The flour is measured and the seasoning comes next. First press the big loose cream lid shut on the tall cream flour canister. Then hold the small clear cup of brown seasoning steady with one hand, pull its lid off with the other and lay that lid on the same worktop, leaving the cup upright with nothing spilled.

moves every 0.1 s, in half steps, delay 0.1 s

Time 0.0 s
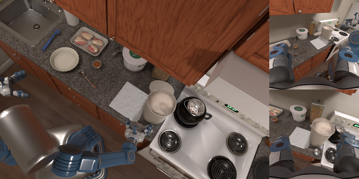C567 R535776306535543583594486468115t500428616i515570617m485570617e457703255 L377757352591525532536487408115t500572616i515429617m485429617e346703271

hold
R501508511499500507500t500505500i500494500m500494500
R501522530497498521500t500511500i500488500m500488500
R502536549494498534500t500511500
R503546566493498544500t500510499i500490499m500490499
R501552575492500549500t500510499i500490499m500490499
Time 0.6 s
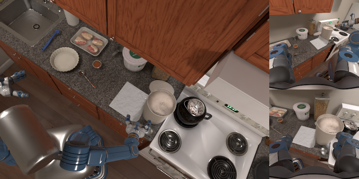C567 R535781314525552582595503469099t500438617i515560618m485560618e464701259 L377757352591525532536487408115t500572616i515429617m485429617e346703271

R495554581488504550500t500511500i500489500m500489500
R491556583486508549500t500501500i500499500m500499500
R487556584483512546500t500507500i500494500m500494500
R487558587480520544500t500502500i500498500m500498500
R485558587480526541500t500504500i500495500m500495500
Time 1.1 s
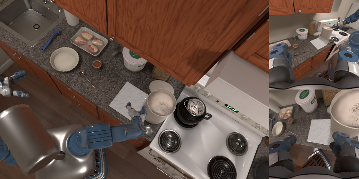C567 R533797337502569572581541459082t500447616i515551618m485551618e485699277 L377757352591525532536487408115t500572616i515429617m485429617e346703271

R484558585478530537500t500503500i500498500m500498500
R485558580475534531500t500511499i500491499m500491499
R487558576476540524500t500502500i500499500m500499500
R491558571477544520500t500506500i500494500m500494500
R497554567480546514500t500497500i500502500m500502500
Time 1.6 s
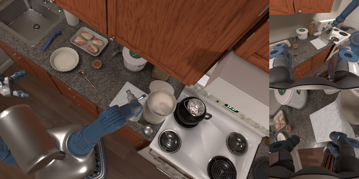C567 R529816362500585553544548424069t500454616i515545617m485545617e500706300 L377757352591525532536487408115t500572616i515429617m485429617e346703271

R503552561481548507500
R507550556483550501500
R512548553487552497500
R519544548489552491500e464530602
R523540544492552488500e453534602
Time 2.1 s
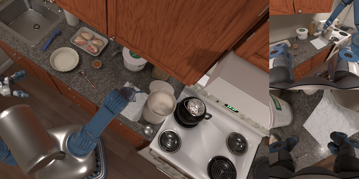C567 R530829376518591537506537407072t500452616i515546617m485546617e501712319 L377757352591525532536487408115t500572616i515429617m485429617e346703271

R528536541496550483500
R535536536500550479500
R538534533504548477500
R540532530507546474500
R540534527511544472500
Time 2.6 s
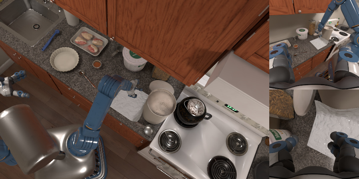C567 R539839387549585521469539413072t500452616i515547617m485547617e493724342 L377757352591525532536487408115t500572616i515429617m485429617e346703271

R541534526514540469500
R544534523516538466500
R545536521519536466500
R543540514522532466500
R540544509523528464500
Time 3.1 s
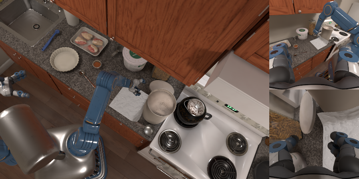C567 R551850394577563509456562436072t500452616i515547617m485547617e488745358 L377757352591525532536487408115t500572616i515429617m485429617e346703271

R534540506519522469500
R527530502515516476500
R516516500510510485500
R504506498
hold
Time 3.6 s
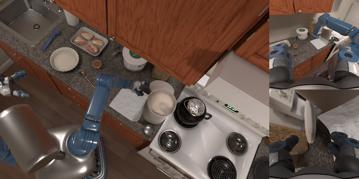C567 R557858396590544503462580453072t500452616i515547617m485547617e485766366 L377757352591525532536487408115t500572616i515429617m485429617e346703271

hold
R503502500t500501500i500499500m500499500
R520510502t500505500i500495500m500495500
R537518503502500501500
R543518506t500505500i500495500m500495500
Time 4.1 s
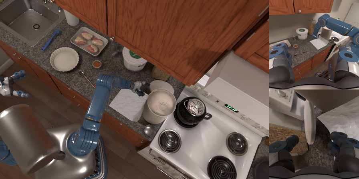C567 R560859396590544503462580453069t500454616i515545617m485545617e486767366 L377757352591525532536487408115t500572616i515429617m485429617e346703271

R541516504t500505500i500495500m500495500
R539512505t500505500i500495500m500495500
R534510503t500505500i500495500m500495500
R533508505t500505500i500495500m500495500
R530506505t500505500i500495500m500495500
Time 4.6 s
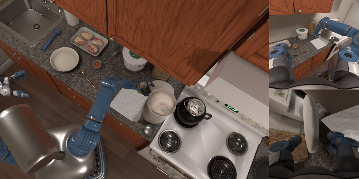C567 R571863398589545503462580454056t500460616i515539617m485539617e493774364 L377757352591525532536487408115t500572616i515429617m485429617e346703271

R517504502t500505500i500495500m500495500
R506500500t500505500i500495500m500495500
Rt500505500i500495500m500495500
Rt500505500i500495500m500495500
Rt500505500i500495500m500495500
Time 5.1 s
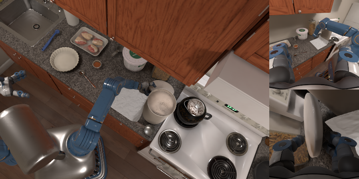C567 R574864398589544503462580454043t500467616i515532617m485532617e495777364 L377757352591525532536487408115t500572616i515429617m485429617e346703271

R500500500t500505500i500495500m500495500
Rt500505500i500495500m500495500
Rt500505500i500495500m500495500
Rt500505500i500495500m500495500
Rt500505500i500495500m500495500
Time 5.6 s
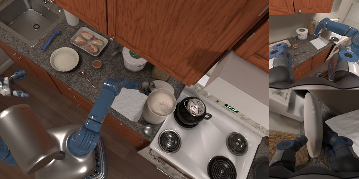C567 R574864398589544503462580454030t500473616i515526617m485526617e495777364 L377757352591525532536487408115t500572616i515429617m485429617e346703271

Rt500505500i500495500m500495500
Rt500505500i500495500m500495500
Rt500505500i500495500m500495500
Rt500505500i500495500m500495500
Rt500505500i500495500m500495500
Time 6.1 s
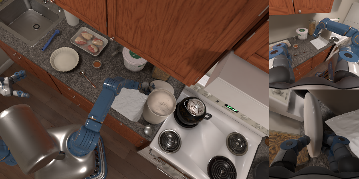C567 R574864398589545503462580454018t500480616i515520618m485520618e495777364 L377757352591525532536487408115t500572616i515429617m485429617e346703271

Rt500506500i500495500m500495500
Rt500506500i500494500m500494500
Rt500506500i500493503m500493503
Rt500501499m500493502
Rt500508495i500493495m500492496
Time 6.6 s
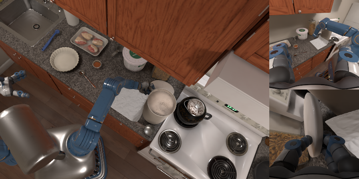C567 R574864398590544503462580454008t500485617i515516621m485516621e495777364 L377757352591525532536487408115t500572616i515429617m485429617e346703271

Rt500516489i500485487m500486487
Rt500522483i500482483m500483484
Rt500521484i500487488m500488488
Ri500490492m500491493
R491502498t500518487i501491494m500493495
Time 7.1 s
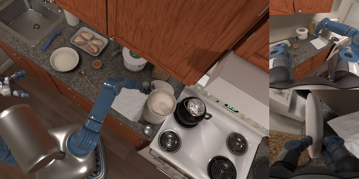C567 R575864399590543504463581454000t500487615i515510615m485509614e495777364 L377757352591525532536487408115t500572616i515429617m485429617e346703271

R477490501m500493496
R462476504e475466507
R454466504
R455460506
R459450507500504500500
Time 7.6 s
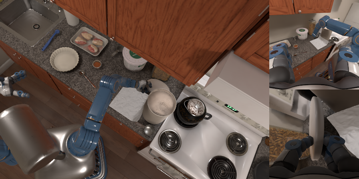C567 R567858400590544504463580454000t500489614i515510615m485509614e491771365 L377757352591525532536487408115t500572616i515429617m485429617e346703271

R462442507501504498500
R462430507503504497500
R461418505504506495500
R462414504504508493500
R465416501505510491500
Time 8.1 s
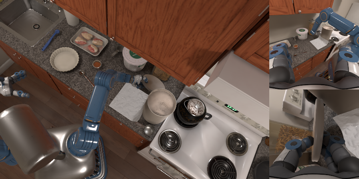C567 R556839402591542502463582457000t500490614i515510615m485509614e484755363 L377757352591525532536487408115t500572616i515429617m485429617e346703271

R467414498509516487500
R470412495513520482500
R474418490513522479500
R479424487514522478500
R482428487515524476500i501488492
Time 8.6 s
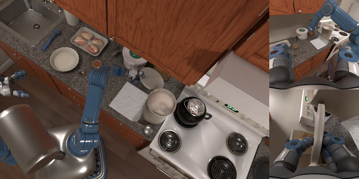C567 R548816401595529491470591472000t500490614i515511616m484509614e477742360 L377757352591525532536487408115t500572616i515429617m485429617e346703271

R483430483515526476500
R487438473514524478500i502487491m501495497
R495450461514524478500
R506474439514524478500
R515494422514520481500m501492495
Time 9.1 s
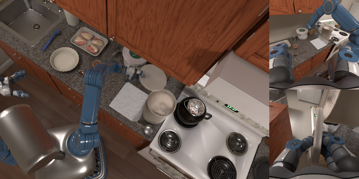C567 R545800391595510471487599493000t500491613i515510615m485511615e473738358 L377757352591525532536487408115t500572616i515429617m485429617e346703271

R520508419510516485500
R519516426508512488500e500504503
R516520437504508493500
R512522447503504497500
R511522454
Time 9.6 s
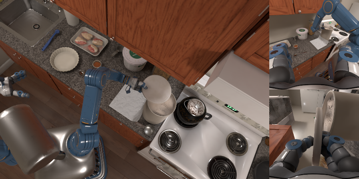C567 R549804373593504463496600500000t500491613i515510615m485511615e473738358 L377757352591525532536487408115t500572616i515429617m485429617e346703271

R510518461
R507510477
hold
hold
hold
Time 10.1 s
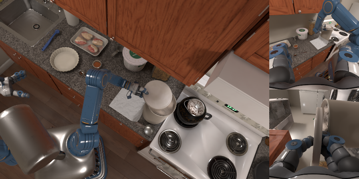C567 R551807367593504462496600501000t500491613i515510615m485511615e475738358 L377757352591525532536487408115t500572616i515429617m485429617e346703271

R495502488
R490506472
R488506468
R487506473
R492512482
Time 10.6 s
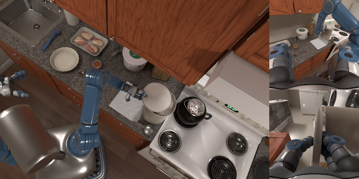C567 R549808361593504462496600501000t500491613i515510615m485511615e474737357 L377757352591525532536487408115t500572616i515429617m485429617e346703271

R497516492
R498510496
hold
hold
hold
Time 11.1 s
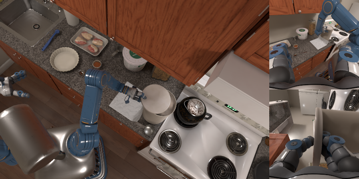C567 R548811359593504462496600501000t500491613i515511615m485510615e474739358 L377757352591525532536487408115t500572616i515429617m485429617e346703271

R501504498t500507495i501494496m500496498
R503510500t500501500i500499500m500499500
R502512501t500499500i500501500m500501500
R501512498t500498500i500501500m500502500
R500514497t500498499i500502499m500502499
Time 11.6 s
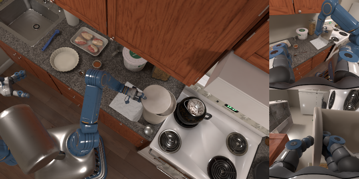C567 R548813360593504462497600501000t500489614i515512616m485512615e474740359 L377757352591525532536487408115t500572616i515429617m485429617e346703271

R500516497t500497499i500502499m500503499
R500514500t500488501i500510500m500511501
R497512503t500482502i500517501m500515502
R490510515t500485502i500515502m500512503
R481506528500500503500i500509502m500508502
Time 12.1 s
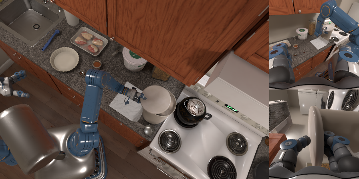C567 R548817360592504462496600501022t500478615i515522616m485521616e474744361 L377757352591525532536487408115t500572616i515429617m485429617e346703271

R475506534m500504501
R474506536502500501500
R474504536503500503500
R474502533503500505500m500501500
R479492524504500511500
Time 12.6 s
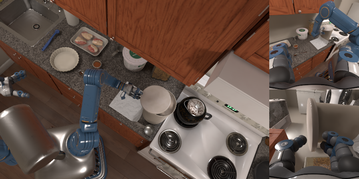C567 R541818370592507462494600502034t500471615i515528618m485527617e471746362 L377757352591525532536487408115t500572616i515429617m485429617e346703271

R484480512507500517500
R488478505508500515500
R490482502505500512500
R494490500503500508500
hold
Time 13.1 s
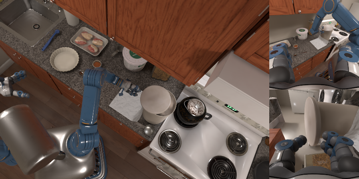C567 R537814373591520463481598507034t500471616i515528618m485527617e471737358 L377757352591525532536487408115t500572616i515429617m485429617e346703271

hold
hold
R511492494502498504500
R521484489504498511500
R523484486505498512500
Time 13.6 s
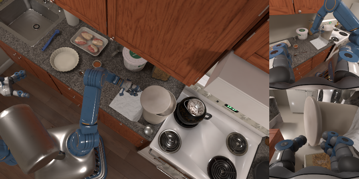C567 R538813372590524464478597508034t500471616i515528618m485527617e472735356 L377757352591525532536487408115t500572616i515429617m485429617e346703271

R526488486505498510500
R527494487503500508500
R529498488502500507500
R529498488503500505500
R529496488503500505500
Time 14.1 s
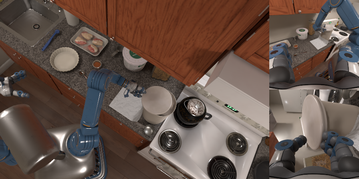C567 R546811369588532466470595511034t500471616i515528618m485527617e478728350 L377757352591525532536487408115t500572616i515429617m485429617e346703271

R526496488
R522498490502500501500
R519498493502500501500
R519498493
R519498490
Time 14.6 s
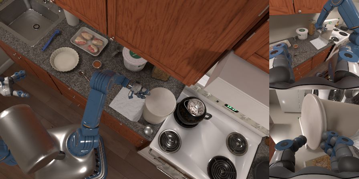C567 R553810366587535466467594513034t500471616i515528618m485527617e483727348 L377757352591525532536487408115t500572616i515429617m485429617e346703271

R518498492
R510498495
R505498497
hold
Ri500499500
R501498498500500500500t500502500i500497500m500498500
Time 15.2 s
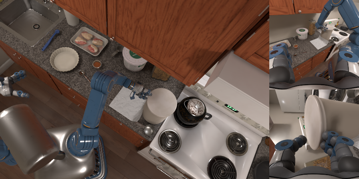C567 R555810365587536466467593513034t500471616i515528617m485527617e484726347 L377757352591525532536487408115t500572616i515429617m485429617e346703271

R488488505502500504500t500507500i500491500m500492500
R472472510504500511500t500511500i500488500m500489500
R482448505507500519500t500511500i500487500m500488500
R508432494510500525500t500504500i500497499m500498500
R543444482512500529500t500508496i500492496m500493496
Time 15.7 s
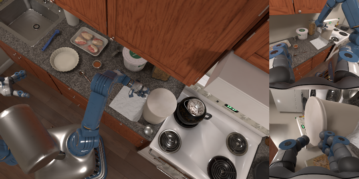C567 R551803367584544467459590516018t500479616i515520618m485520618e485719340 L377757352591525532536487408115t500572616i515429617m485429617e346703271

R569468473512500532500t500503500i500496499m500496499
R583490469512500529500t500505498i500495498m500495498
R584506468510500525500t500509495i500491496m500492496
R583512466510500525500t500501501i500500501m500499501
R579512468510500522500t500502499i500498499m500499499
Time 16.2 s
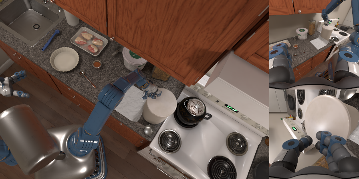C567 R569796360568568473436573525004t500486614i515512616m485513615e496713324 L377757352591525532536487408115t500572616i515429617m485429617e346703271

R563520473507498517500t500496504i500503503m500503503
R546532481504498511500t500501500i500499500m500499500
R528538490t500507496i500494497m500494497
R514536493502500501500t500499500i501500500m500501500
R507522495t500497502i500503502m500502502
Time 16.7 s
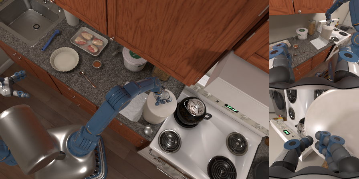C567 R585803354557579477426562528001t500488614i515511616m485512616e504718325 L377757352591525532536487408115t500572616i515429617m485429617e346703271

hold
hold
hold
R499500502i500501500
R499504502
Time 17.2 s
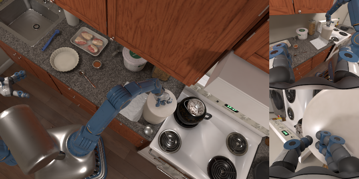C567 R586806353557579478426561528006t500485616i515513618m485514618e505719326 L377757352591525532536487408115t500572616i515429617m485429617e346703271

R500508500
R501510498
R501510498
R500510500
R498512499
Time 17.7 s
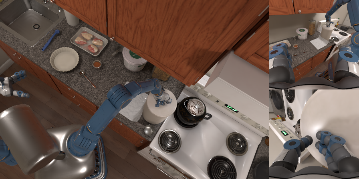C567 R586808353557579478426561528006t500485616i515513617m485514617e505720327 L377757352591525532536487408115t500572616i515429617m485429617e346703271

R501514498
R503518497
R503520497i500504502
R505524497i500506503m500505502
R505526497i500508504m500507503
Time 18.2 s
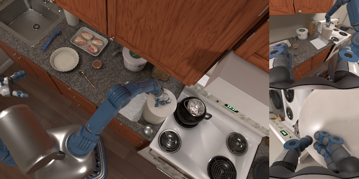C567 R585809353557579478426561529001t500485616i515508615m485509615e505720328 L376757352591525532536487408115t500572616i515429617m485429617e346703271

R507528495i500510505m500510504
R508532497i500512506m500511505
R510534495i500514506m500513506
R507504501500500500500i500516507m500515507
Ri500518508m500518508
